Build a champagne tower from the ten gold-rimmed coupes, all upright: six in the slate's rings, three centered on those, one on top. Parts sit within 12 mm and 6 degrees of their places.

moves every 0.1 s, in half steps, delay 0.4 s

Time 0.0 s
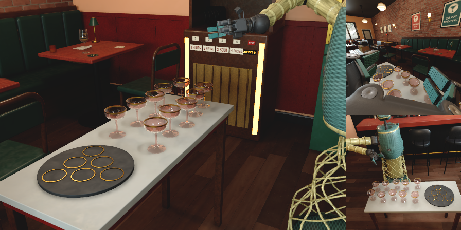C522 R539552624404507472476534591112e675519725

hold
B500500502
B500500508
R500500498 B500500516
B500500524
R498500496 B500500531
B500500539
B500500546
B500500552
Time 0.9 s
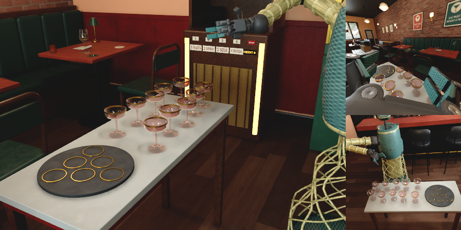C522 R536552617406507468472534590112e667519724

B500500558
R500500496 B500500564
B500500569
B500500573
B500500576
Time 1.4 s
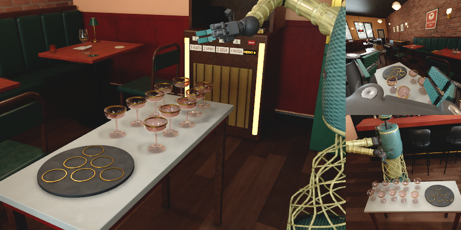C522 R525552589413507451456534583112e634519718

R500498498 B500500579
B500500581
B500500583
R502500498 B500500583
R502500498 B500500582
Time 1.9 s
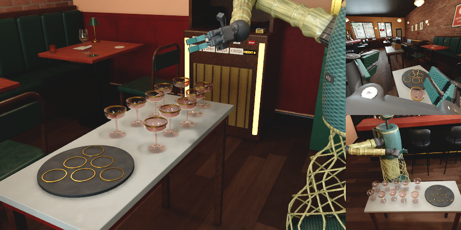C522 R518552542430507429435534568112e587519696

B500500581
B500500580
B500500577
B500500573
B500500569
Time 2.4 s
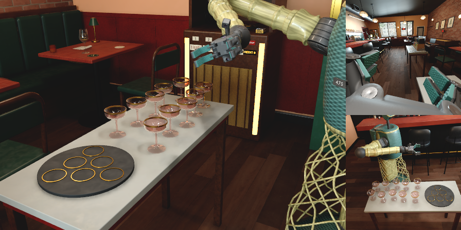C522 R528552485458507410416534542112e544519658

B500500565
B500500560
R500500502 B500500554
B500500547
B500500540
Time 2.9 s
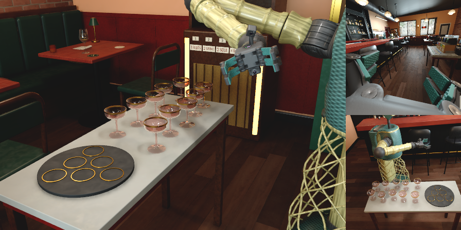C522 R547552449481507402408534520112e518519615

B500500533
B500500525
R500498502 B500500517
R498498504 B500500510
B502500504
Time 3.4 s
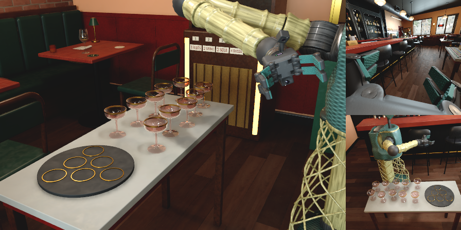C522 R565552427498507400406534504112e508519586

B509500500
B518500499
B528500499
B538500500
B546500500
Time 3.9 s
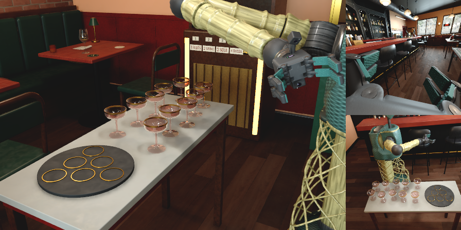C522 R568551422502507400406534501112e506519579

B553500500
B559500500
B564500500
B567500501
B568500501
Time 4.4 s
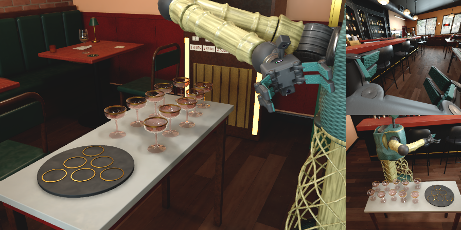C522 R554552405502507400406534501112e492519563

B567500500
B565500500
B562500501
B556500501
B549500500
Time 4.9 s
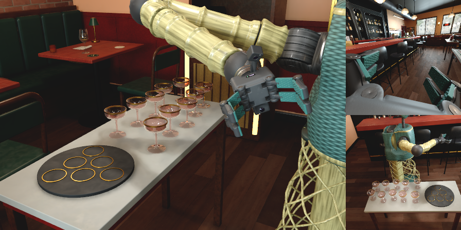C522 R531552377502507400406534501112e469519535

B541500500
B532500500
B522500501
B512500501
B504500498
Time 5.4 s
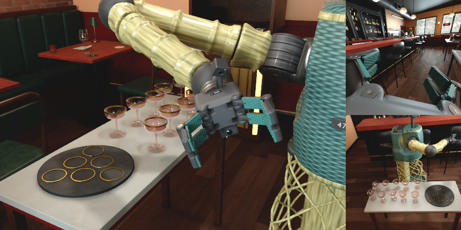C522 R511552353502507400406534501112e451519512

B500500491
B499500481
B499500470
R498500502 B500500461
B500500453
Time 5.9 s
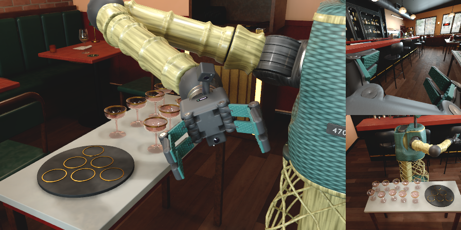C522 R508552351501507400406534502112e447519509

B500500445
B500500437
B500500431
R500498502 B499500427
B499500424
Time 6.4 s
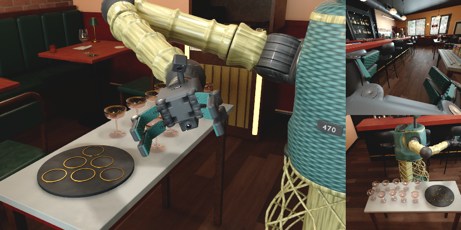C522 R490552371485507401407534516112e456520536

B500500421
B500500420
B500500420
R502500500 B500500422
B500500424
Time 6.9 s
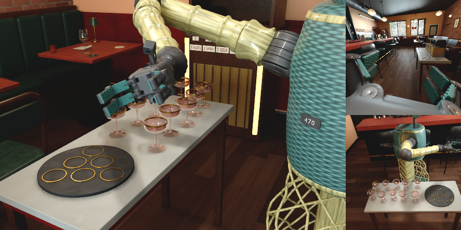C522 R467552418456507411417534544112e481520581

B500500429
B500500434
B500500440
R500500496 B500500448
B500500456
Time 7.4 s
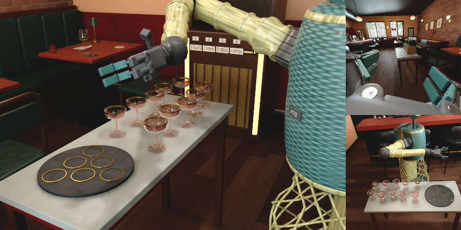C522 R458552461434507425431534564112e520520618

B500500465
R500500496 B500500475
B500500485
R500500494
hold
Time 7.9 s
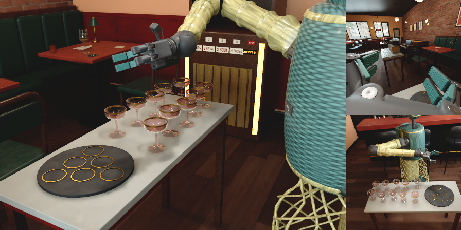C522 R460552492421507439444534576112e549520635

hold
hold
hold
R500500500
R496502502500502498500
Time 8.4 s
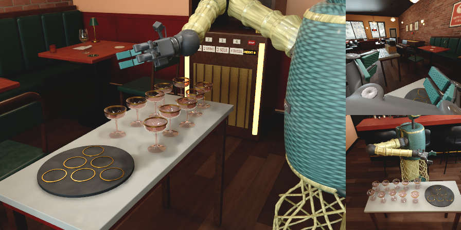C522 R460552496420507441446534577112e553519637

R493506510502506498500e500502500
R489512517504510496500e500504502
R487516525504512492500e504506504
R484522533503516490500e506506508
R482528539507518488500e504508504
R482536545509520484500e506506506
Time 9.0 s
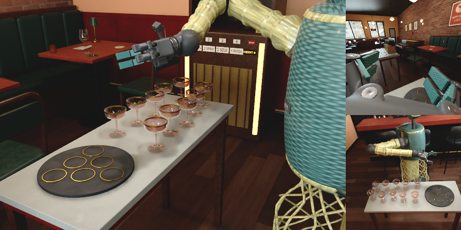C522 R459553497418509443449534579112e553520637

R484542549511522481500e506506508
R491550553513522479500e506506506
R497556556515522475500e506506504
R503560558519520471500e506508504
R511564556518518467500e506508506
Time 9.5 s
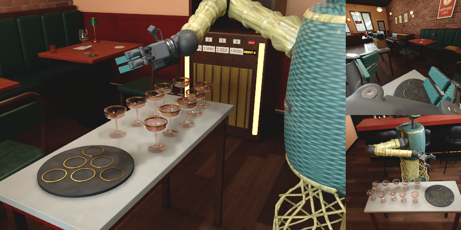C522 R454562509412524460469534589112e554522639

R521568555518516465500e508508506
R531568551520514463500e506508506
R538566546520510461500e504508504
R544562540518506459500e504506504
R550556536516502461500e508506506
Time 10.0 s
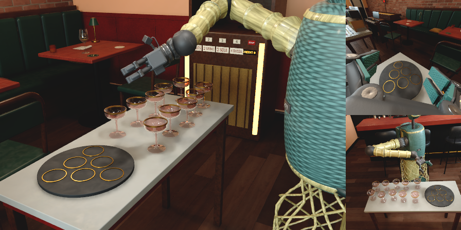C522 R455577523415549479491525596112e557525641

R552550529514500461500e506506506
R551542525512500463500e504502504
R549534520510498467500e502504502
R547528514509496472500e502504502
R541522510507496476500e502502502
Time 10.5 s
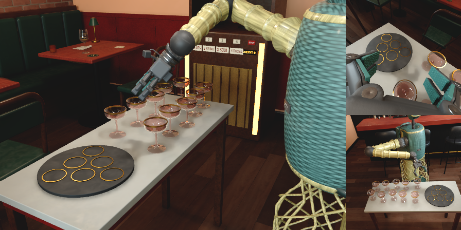C522 R467594535437578494503509600112e559528643

R530516506503496480500e500502498
R522510505503498486500e500502500
R512504501502498492500
R506502500
hold
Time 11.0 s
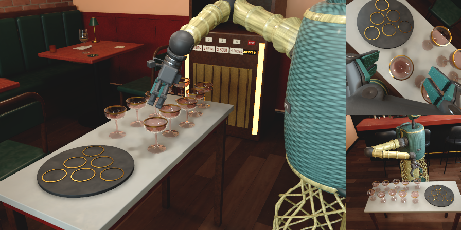C522 R479602540460592500501501600112e561529643

hold
hold
R498506498
R496518498
R492534498
R490548499
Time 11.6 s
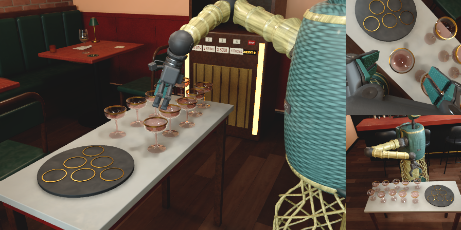C522 R482603541465594500500500600112e561529644

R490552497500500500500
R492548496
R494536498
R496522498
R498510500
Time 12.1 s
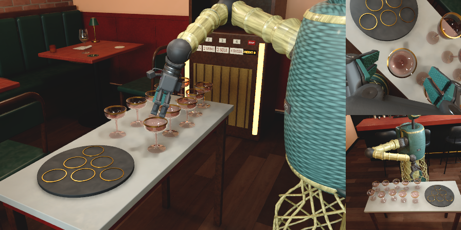C522 R480613540465594500500500600112e557532642

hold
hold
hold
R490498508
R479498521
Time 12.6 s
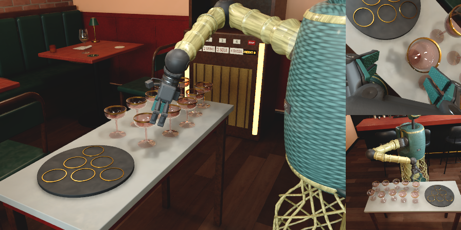C522 R479619540465594500500500600112e555534642

R466498536
R456498546
R462498540
R475500527e510510507
R489498513
hold
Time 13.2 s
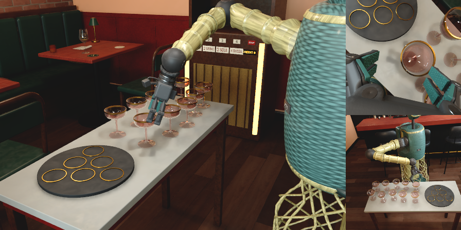C522 R473619546465594500500500600112e558534643

R500500500
hold
hold
R500504498
R498508496
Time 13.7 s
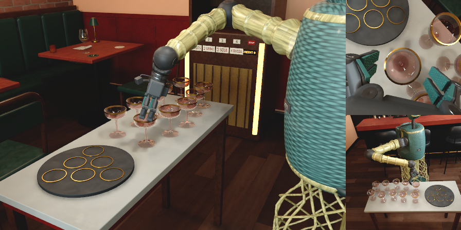C522 R468619552465594500500500600112e559535644

R496510496500500500495
R496510498
R498510500
R498510500
R498510500500500500492
R498510500
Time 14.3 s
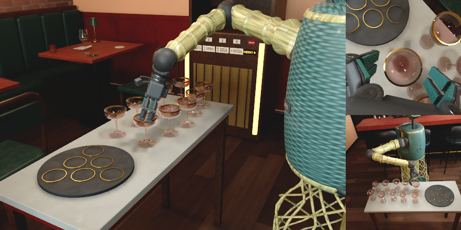C522 R467621551465594500500500600110e558536644

R498510498
R498510498
R498506498
hold
hold
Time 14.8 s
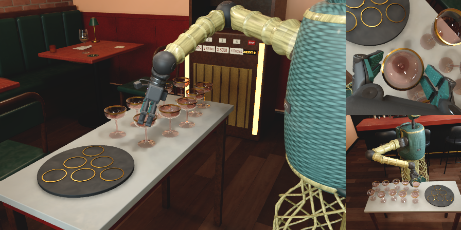C522 R467624551465594500500500600099e557537643

R500500498500500500487
hold
hold
hold
hold
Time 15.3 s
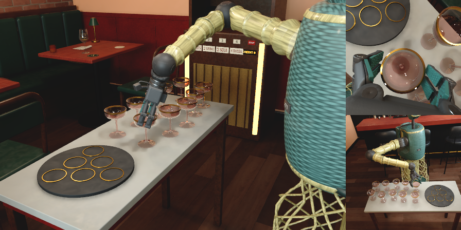C522 R466625551465594500500500600099e556537643

R502498500500500500494
hold
hold
hold
hold
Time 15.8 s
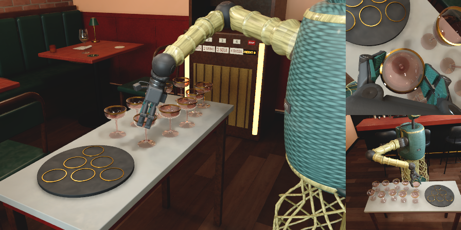C522 R467625551465594500500500600089e557537643

hold
hold
R500496498
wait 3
R500488498
R500476496
R489468489
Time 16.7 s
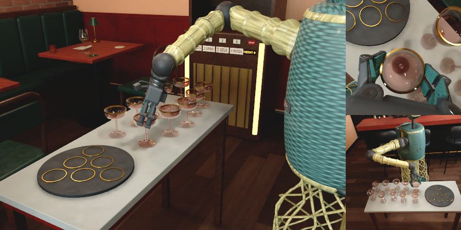C522 R466625551465594500500500600089e557537643

R475468477
R452474458
R435480445502498500500
R425484436502496500500e415482444
R420486432500494502500
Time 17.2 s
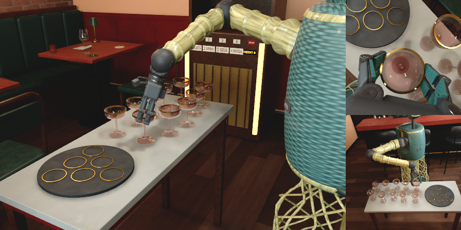C522 R464619549465594499500501600089e554534641

R418490430498492502500
R416492430500490502500
R416494426500490502500
R418494426500490502500
R418496428500490502500e432506431
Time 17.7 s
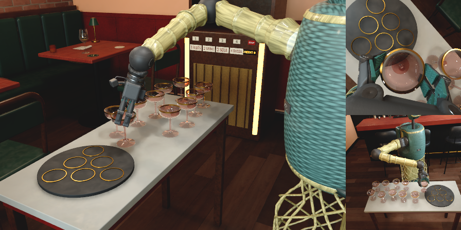C522 R444615532466594499496500600089e532528626

R418496430500492502500
R416498430498494502500
R416500428498494502500
R416502430500494502500
R418504432
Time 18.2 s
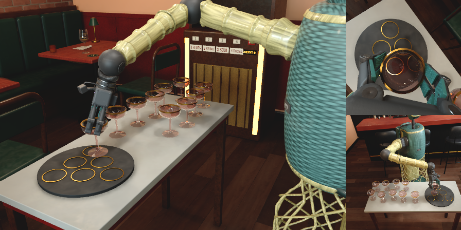C522 R421615512466594496487499599089e512528606

R429508440
R441510451
R460514470
R479514485
R492508494
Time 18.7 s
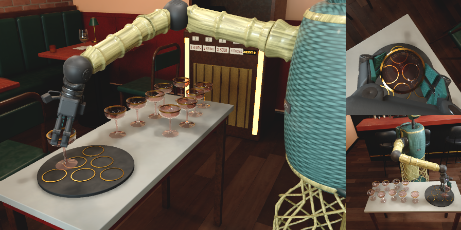C522 R399616493466594494483500599089e497531583

hold
hold
hold
hold
hold
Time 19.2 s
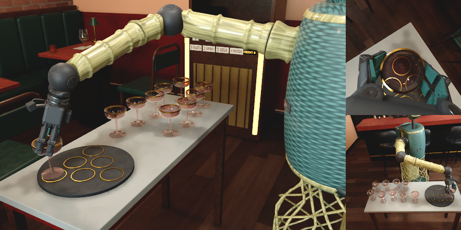C522 R393619489466594494483500599089e493534576

R500500504
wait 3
R502500502
R502504504
R504508506
R504508504
R502508502
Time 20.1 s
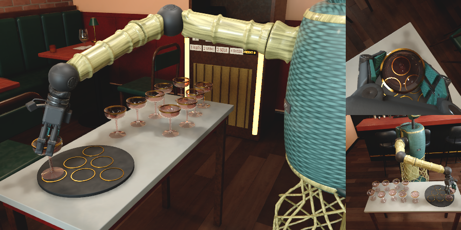C522 R393619489466594494483500599089e493534577

R502508500
R502508500
R500506500
R500504500
R502498500
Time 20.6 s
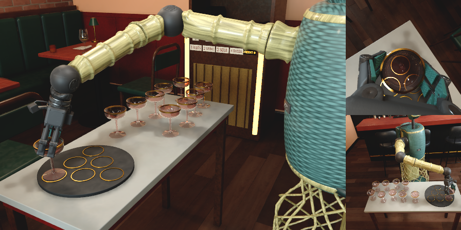C522 R394621491466594494483500599089e494535578

hold
R500498500
hold
hold
hold
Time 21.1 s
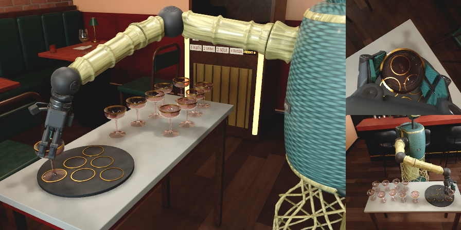C522 R394622491465594494483500599089e494536578

R500498500500500500513
hold
hold
hold
hold
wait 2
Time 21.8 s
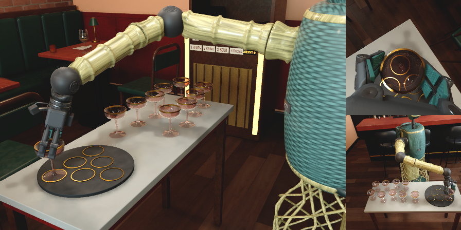C522 R394622491466594494483500599102e494536578

hold
R500500496
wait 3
R502488500
R502476500
R502464502
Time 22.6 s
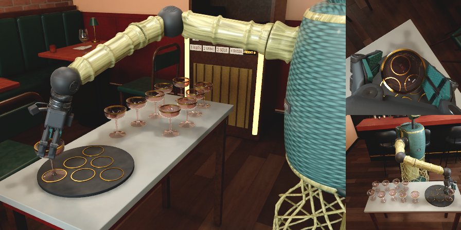C522 R394622490466594494483500599102e493536577

R504460508
R511464523
R522474543500500500505
R535482566
R542488584500502500509
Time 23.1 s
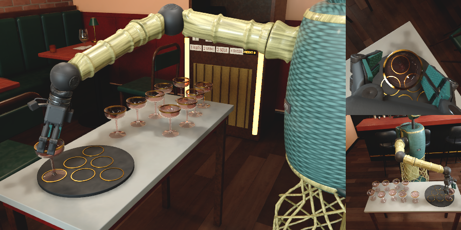C522 R394617491466594494483500599102e495532579

R545490592
R547494590500504498500
R547498590e556502577
R547500592500504500500e560506577
R547502592e564504575
